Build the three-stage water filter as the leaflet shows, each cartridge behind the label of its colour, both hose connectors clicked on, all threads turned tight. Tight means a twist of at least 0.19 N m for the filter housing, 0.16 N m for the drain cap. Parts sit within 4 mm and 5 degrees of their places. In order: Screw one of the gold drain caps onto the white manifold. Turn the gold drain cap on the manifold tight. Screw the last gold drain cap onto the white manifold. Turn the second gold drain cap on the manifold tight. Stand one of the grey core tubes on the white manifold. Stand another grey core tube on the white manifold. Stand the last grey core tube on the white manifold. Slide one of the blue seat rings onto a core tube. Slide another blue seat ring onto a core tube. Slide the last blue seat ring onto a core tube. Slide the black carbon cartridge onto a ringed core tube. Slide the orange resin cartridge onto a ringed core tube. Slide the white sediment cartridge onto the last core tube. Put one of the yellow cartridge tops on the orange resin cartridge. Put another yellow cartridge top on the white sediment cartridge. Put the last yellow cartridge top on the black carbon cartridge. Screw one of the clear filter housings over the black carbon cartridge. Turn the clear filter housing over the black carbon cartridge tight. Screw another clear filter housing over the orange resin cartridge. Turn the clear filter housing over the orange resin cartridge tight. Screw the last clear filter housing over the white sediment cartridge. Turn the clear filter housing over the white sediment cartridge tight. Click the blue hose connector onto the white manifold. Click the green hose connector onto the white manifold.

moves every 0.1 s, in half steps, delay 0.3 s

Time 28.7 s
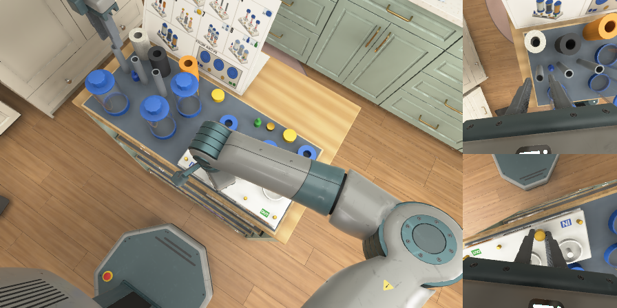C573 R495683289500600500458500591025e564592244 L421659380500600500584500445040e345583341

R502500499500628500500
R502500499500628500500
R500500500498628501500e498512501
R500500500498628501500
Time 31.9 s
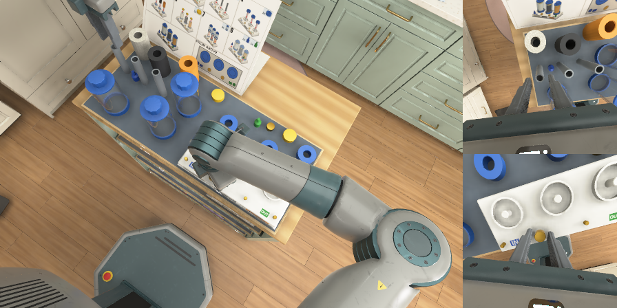C573 R495684289500600500562500422036e565601243 L421659380500600500584500445040e345583341

R500498497500372500500
R500498497500372500500
R500498497500372500500
R500498497500372500500e496484505
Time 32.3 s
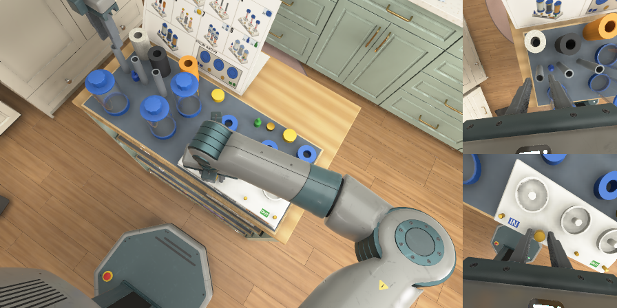C573 R495683289500600500599500488036e565599243 L421659380500600500584500445040e345583341

R500498497501372502500
R500498497500370500500
R500498497500372500500
R500498497502372499500e496490505
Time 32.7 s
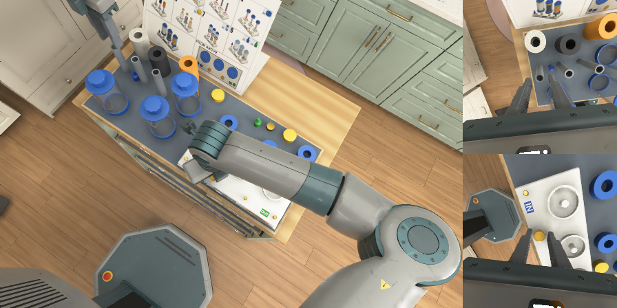C573 R495683289500600500579500562036e564596244 L421659380500600500584500445040e345583341

R500498497501372502500
R500498497501372502500
R500500497500372500500e497490502 Le507504502
R500500497502372499500 L502498496
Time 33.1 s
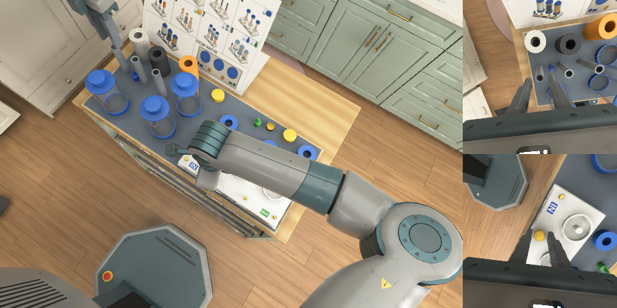C573 R495683289500600500512500599036e564594244 L421659380500600500584500445040e345583341

R500498497502372499500
R500496497500372500500e498490501
R500498497500372500500
R500498497500372500500e498488504
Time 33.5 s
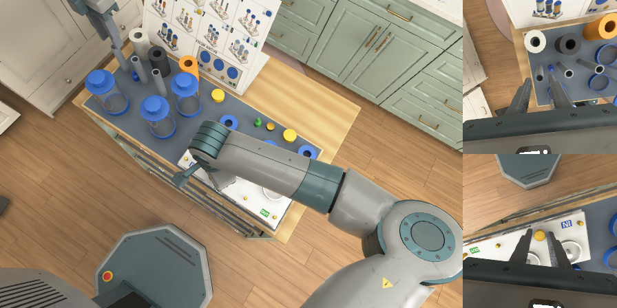C573 R495684289500600500439500579036e563592245 L421659380500600500584500445040e345583341

R500498497501372502500
R500498497501372502500
R501502494500372500500
R500498497500394500500
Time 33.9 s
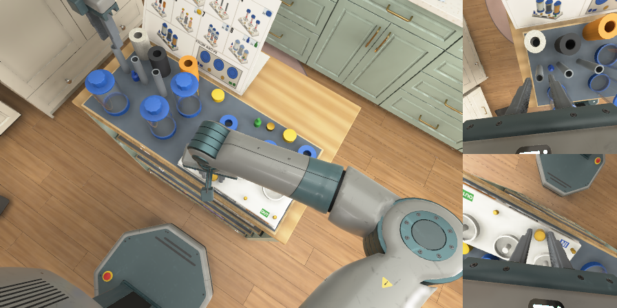C573 R495683289500600500401500513036e563590245 L421659380500600500584500445040e345583341

R500498497500436500500
hold
hold
hold
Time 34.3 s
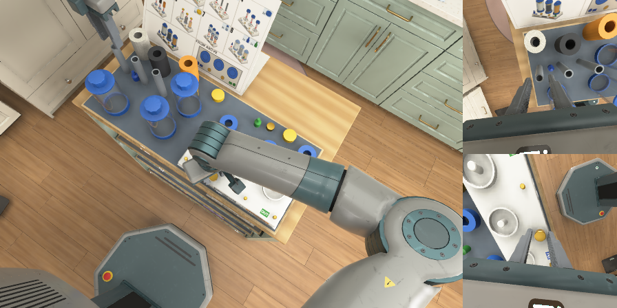C573 R495683289500600500417500445036e563588245 L421659380500600500584500445040e346582341

hold
hold
hold
R500500497
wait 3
R500498497500500500464
hold
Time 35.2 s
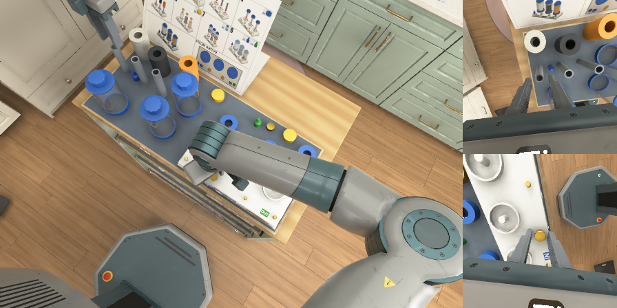C573 R495684289500600500420500441036e563589245 L421659380500600500584500445040e346582341

hold
hold
R502498499500506500500
R502498499500542500500e498498501
R502498499500584500500
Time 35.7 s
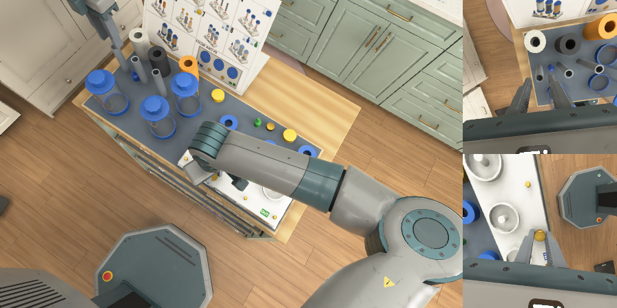C573 R495684289500600500420500441025e563589245 L421659380500600500584500445040e346582341

R502498499500616500500
R502498499500628500500
R502498499500628500500e502510499
R502498499500628500500
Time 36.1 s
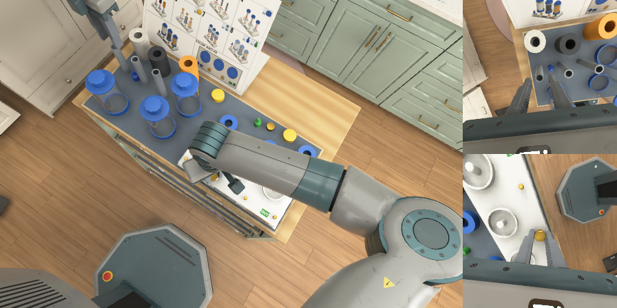C573 R495684289500600500409500459025e563588245 L421659379500600500584500445040e346583341

R502498499500628500500
R502498499500630500500
R502498499500630500500e502508499
R502498499500630500500
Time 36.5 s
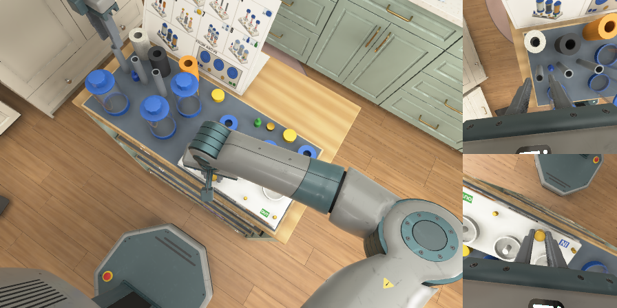C573 R495684289499600500406500534025e563590245 L421659380500600500584500445040e346583341

R502498499500628500500
R502498499499628498500
R502498499499628498500
R502498499500630500500e498512501
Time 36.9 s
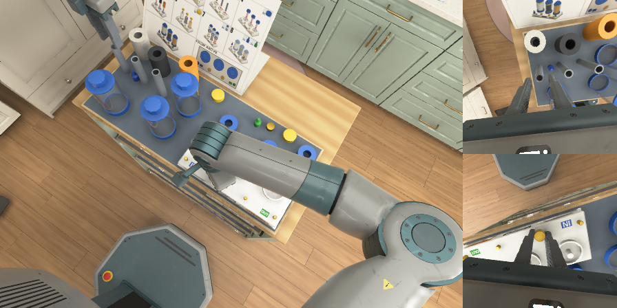C573 R495684289499600500457500590025e564592244 L421659380500600500584500445040e346582341

R502498499500630500500
R502498499500630500500
R502498499500628500500
R502498499500628500500e500510500
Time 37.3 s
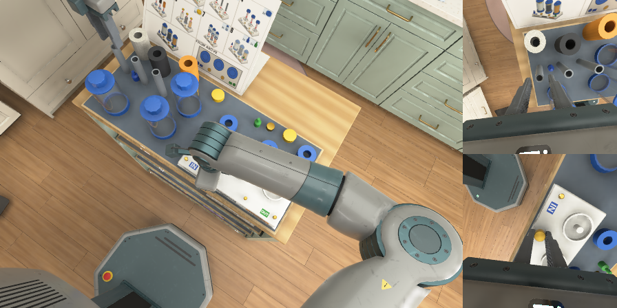C573 R495684289500600500533500594025e564595244 L421659380500600500584500445040e346582341

R502498499500628500500
R502498499500630500500
R502498499500630500500
R502498499500630500500
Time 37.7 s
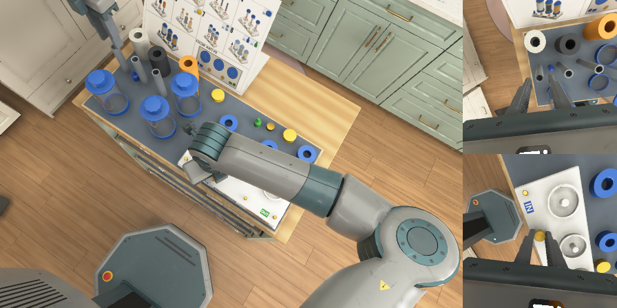C573 R495684289500600500590500543025e564597243 L421659380500600500584500445040e346583341

R502498499500628500500e502518496
R502498499500628500500
R502498499500628500500e502514496
R502498499500630500500
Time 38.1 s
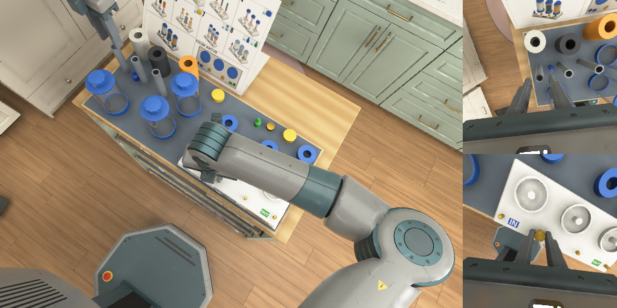C573 R495684289500600500594500467025e565600243 L421659380500600500584500445040e346583341

R502498499500630500500e502516496
R502498499500622500500 Le504512502
R502498499500586500500
hold
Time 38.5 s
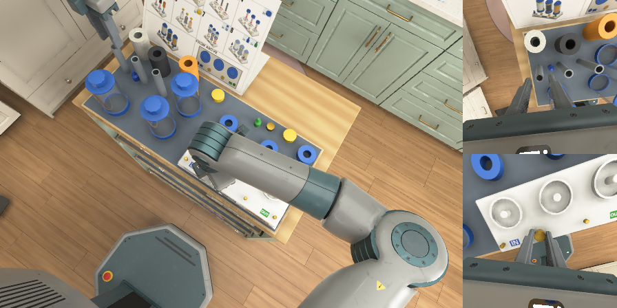C573 R495684289500600500544500410025e565602242 L421659380500600500584500445040e346582341

hold
hold
hold
R502498499500500500511
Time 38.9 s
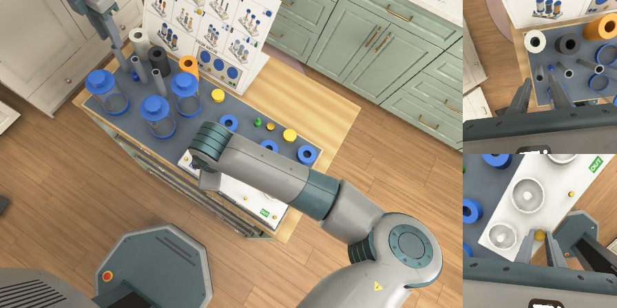C573 R495684289500600500489500401025e565605242 L421659380500600500584500445040e345583341

hold
hold
hold
R499498496500476500500
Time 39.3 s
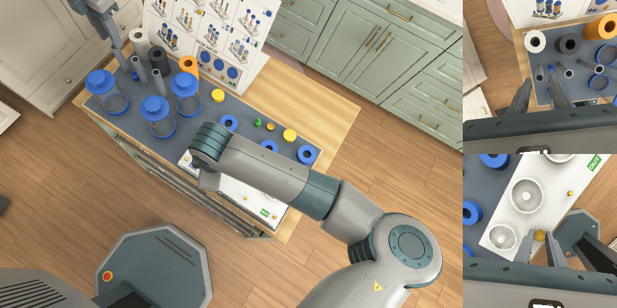C573 R495684289500600500488500401036e565605242 L421659380500600500584500445040e345583341

R499498496500434500500e500490503
R500498497500396500500
R500498497501378502500e498482504
R500498497500374500500
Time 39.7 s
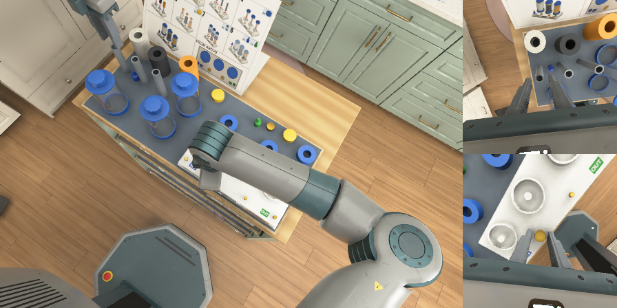C573 R495684289500600500495500400036e565605242 L421659380500600500584500445040e345583341

R500498497500372500500
R500498497500370500500e500484503
R500498497501370502500
R502498496501372502500
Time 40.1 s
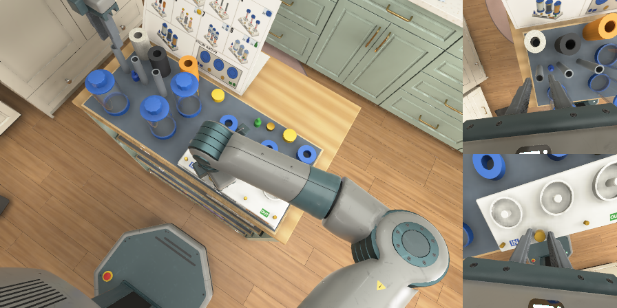C573 R495684289500600500562500422036e565602243 L421659380500600500584500445040e345583341

R500498497502372499500e500486503
R502498499502372499500
R500498497502372499500e496478508
R500498497500372500500 Le507504502
